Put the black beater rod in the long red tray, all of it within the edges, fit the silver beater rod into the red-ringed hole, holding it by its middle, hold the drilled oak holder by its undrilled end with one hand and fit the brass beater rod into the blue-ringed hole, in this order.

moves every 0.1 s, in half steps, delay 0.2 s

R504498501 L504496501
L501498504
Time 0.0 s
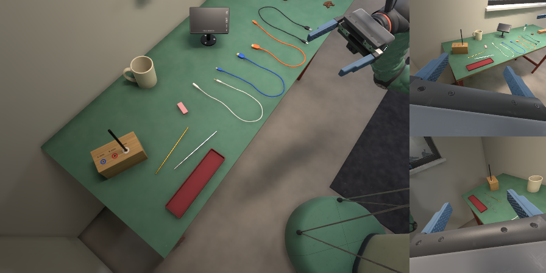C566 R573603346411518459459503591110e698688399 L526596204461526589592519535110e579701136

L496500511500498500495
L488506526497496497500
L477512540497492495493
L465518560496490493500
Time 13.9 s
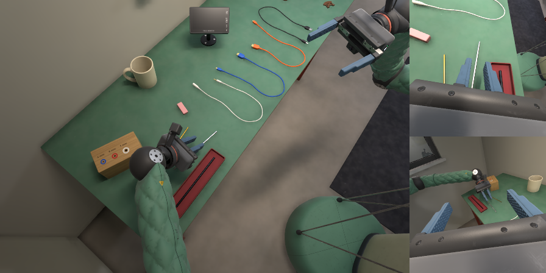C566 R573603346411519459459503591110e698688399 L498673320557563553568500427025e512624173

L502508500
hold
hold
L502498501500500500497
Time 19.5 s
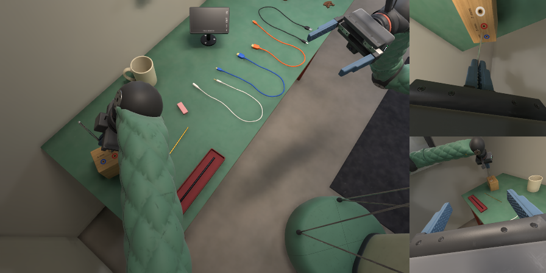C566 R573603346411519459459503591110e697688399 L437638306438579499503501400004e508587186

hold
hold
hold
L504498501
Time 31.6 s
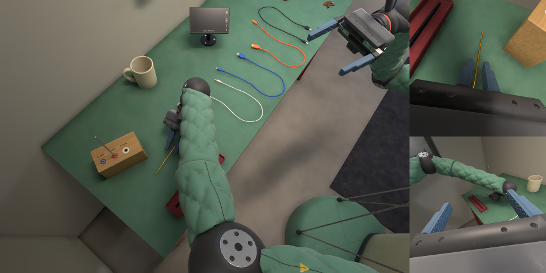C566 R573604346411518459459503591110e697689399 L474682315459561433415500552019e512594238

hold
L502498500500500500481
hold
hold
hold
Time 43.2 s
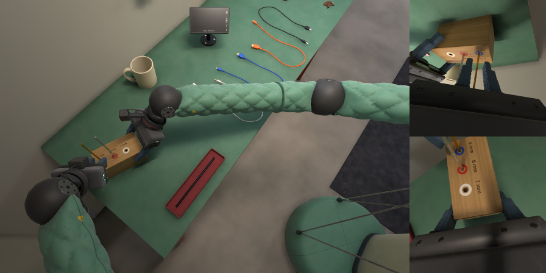C566 R445673315442575467451500587075e602652349 L428657300497579562400500496022e511604168

L501478444
L493468428
L480458425
L465448432
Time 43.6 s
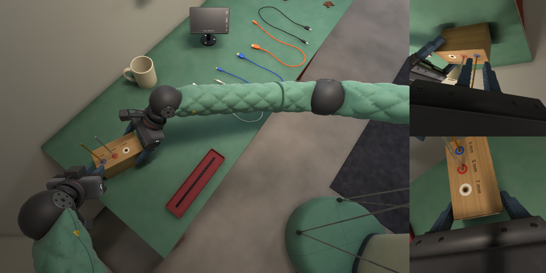C566 R445673315442575467451500587098e602652349 L427655292497578562400499496022e512604162

R502496501 L456444443
R505492503 L459448456
R512486505 L471462472
R523472511 L484476483498500500500
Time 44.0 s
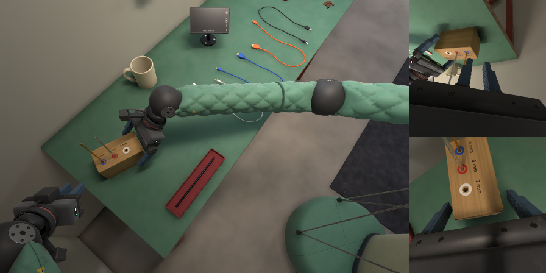C566 R445673315442575467451500587110e602652349 L420645279497578562400500496022e514602156

R535458516
R545442524
R552432529
R554430530 L504496499
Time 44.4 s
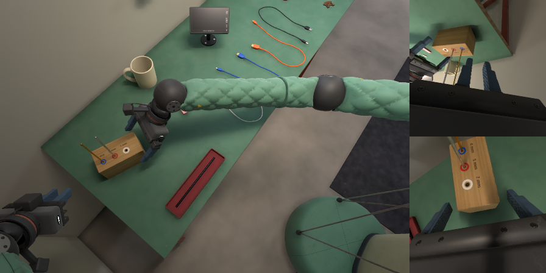C566 R450667317442575467451500587110e604653354 L416642275497579561400500496022e514600157

R552434527
R544444522e511496520
R532460515
R520476508
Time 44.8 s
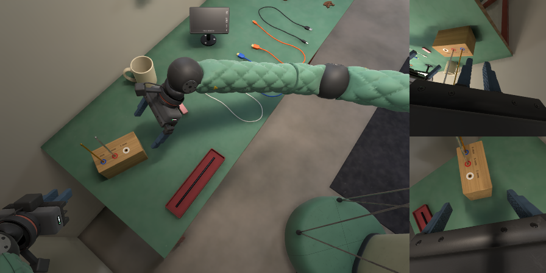C566 R460654323442574468451500587110e610652364 L416642275497579561400500496022e514600157

hold
R504494501
hold
hold
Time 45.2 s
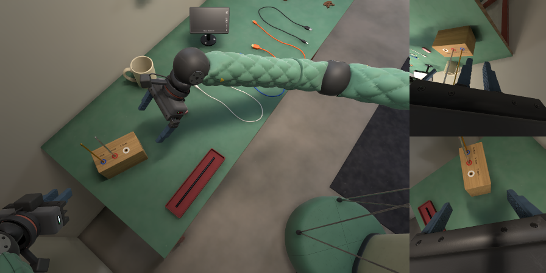C566 R463650325442575467451500587110e612652368 L416642275497579561400500496022e514600157

hold
hold
hold
hold
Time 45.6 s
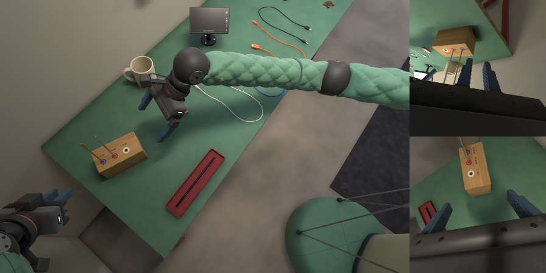C566 R463650325442575467451500587110e612652368 L416642275497579561400500496022e514600157

hold
hold
hold
hold
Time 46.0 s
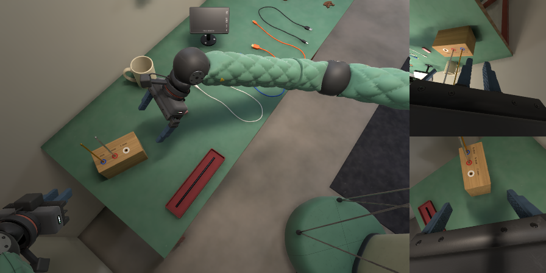C566 R463650325442575467451500587110e612652368 L416642275497579561400500496022e514600157

done
